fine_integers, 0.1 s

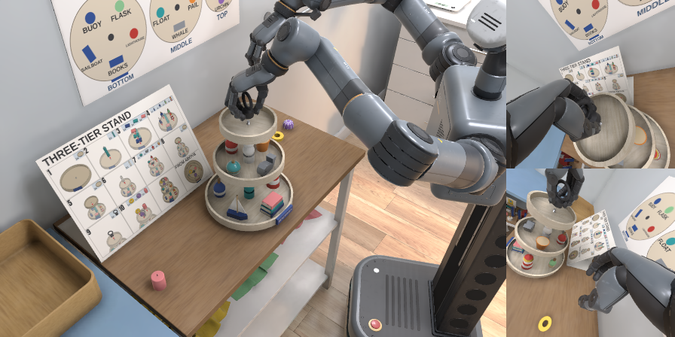R 600 -128 304, 0 -1 -100, 77 64 0, 42, tips 17 18 124, 26 76 125, 6 76 125, -13 40 67. L 601 120 319, 0 -1 -100, -98 -20 0, 22, tips 17 -27 123, 25 -64 125, 6 -66 125, -14 -59 121. Base. Camera 393 1018 970, 16 -72 -68, -98 -21 0
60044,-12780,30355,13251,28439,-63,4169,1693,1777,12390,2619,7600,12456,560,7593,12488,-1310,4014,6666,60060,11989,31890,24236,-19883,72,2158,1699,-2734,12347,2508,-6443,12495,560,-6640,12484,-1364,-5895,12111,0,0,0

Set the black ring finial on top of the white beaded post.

60002,-12842,30372,13252,28439,-54,4197,1701,1754,12391,2625,7605,12453,560,7656,12481,-1312,4014,6676,60037,11973,31619,24298,-19962,201,665,2014,-4744,11739,2408,-5138,12096,560,-5802,12177,-1335,-5978,12114,0,-1,-1
